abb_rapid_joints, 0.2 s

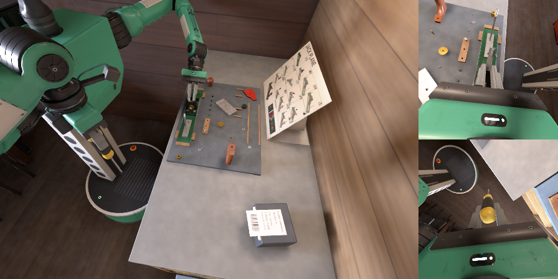R joints 116 60 -77 127 -56 109 5, 376 -255 335, 0 1 -100, 94 -35 -1, 28. L joints 108 75 -121 132 113 -38 138, 430 200 101, 11 -70 -71, -99 -16 0, 12. Torso joints 611. Base. Camera 694 -435 716, -15 57 -81, 95 31 4
T_ROB_R: MoveAbsJ [116.4,59.9,-77.0,126.7,-56.0,108.6,4.7], vmax, fine, tool0;
T_ROB_R: g_MoveTo 28.5;
T_ROB_L: MoveAbsJ [107.7,75.1,-121.2,131.7,112.9,-37.8,138.3], vmax, fine, tool0;
T_ROB_L: g_MoveTo 11.9;
Set_torso [611.3];
Set_base [0.0,0.0,0.0];

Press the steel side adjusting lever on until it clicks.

T_ROB_R: g_MoveTo 0.2;
T_ROB_L: MoveAbsJ [108.6,75.9,-119.5,130.5,114.6,-42.3,132.5], vmax, fine, tool0;
T_ROB_L: g_MoveTo 51.9;
Set_base [-0.1,0.1,0.0];
